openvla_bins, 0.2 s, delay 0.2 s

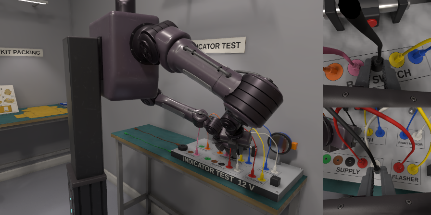R 323 182 949, 33 67 66, 82 14 -56, 12. L 357 236 1137, 54 72 43, 46 18 -87, 20. Base. Camera 1316, 1 -98 -21

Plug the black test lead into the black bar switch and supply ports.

128 128 128 128 128 128 0 125 119 124 128 128 128 45 128 128 128
